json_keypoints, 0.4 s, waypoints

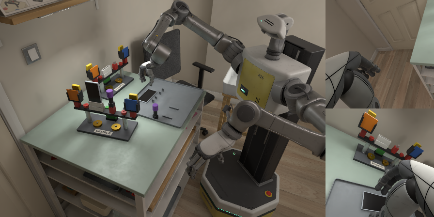R 587 -323 190, 1 0 -100, 34 -94 0, 45, tips 14 21 134, 25 81 136, 7 81 135, -11 43 71. L 604 340 233, 0 0 -100, -100 0 0, 104, tips 9 10 133, 25 -112 135, 6 -113 135, -11 -113 131. Base. Camera 936 763 872, -30 -73 -61, -93 38 0
{"right": {"points": [586.1, -322.6, 309.6, 575.7, -292.6, 189.4, 597.7, -353.3, 189.7], "thumb": [13.6, 20.5, 134.1], "index": [25.2, 81.3, 135.6], "middle": [7.1, 81.4, 135.1], "ring": [-11.0, 43.3, 71.0]}, "left": {"points": [604.1, 339.4, 352.8, 542.0, 339.6, 232.9, 665.7, 339.6, 232.7], "thumb": [8.8, 9.9, 133.1], "index": [24.9, -112.4, 134.9], "middle": [6.5, -112.6, 135.3], "ring": [-11.3, -113.2, 131.3]}, "base": [0.0, 0.0, 0.000]}

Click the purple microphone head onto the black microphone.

{"right": {"points": [579.4, -212.2, 246.1, 571.4, -180.8, 126.1, 588.4, -243.0, 126.0], "thumb": [13.9, 19.8, 134.7], "index": [25.2, 81.6, 135.6], "middle": [7.2, 81.7, 135.2], "ring": [-11.0, 43.7, 70.5]}, "left": {"points": [604.2, 340.3, 352.3, 542.0, 340.4, 232.4, 665.7, 340.5, 232.1]}, "base": [-0.1, 0.0, 0.000]}
